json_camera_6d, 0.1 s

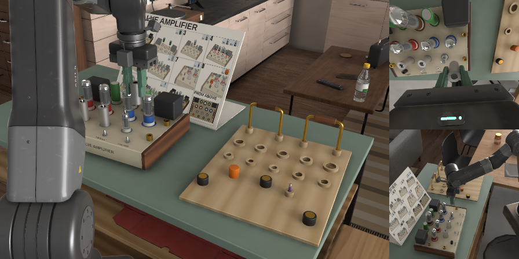R -149 -99 1037, -1 87 49, 89 23 -39, 27. Base. Camera 610, 1 -87 -49
{"arm": {"position": [-0.149, -0.099, 1.037], "rotation": [0.454, -0.430, 0.780, 0.891, 0.225, -0.394], "gripper": 0.027}, "base": [0.000, 0.000, 0.000]}

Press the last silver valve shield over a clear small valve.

{"arm": {"position": [-0.175, -0.104, 1.049], "rotation": [0.455, -0.437, 0.776, 0.891, 0.226, -0.394], "gripper": 0.000}, "base": [0.000, 0.000, 0.000]}
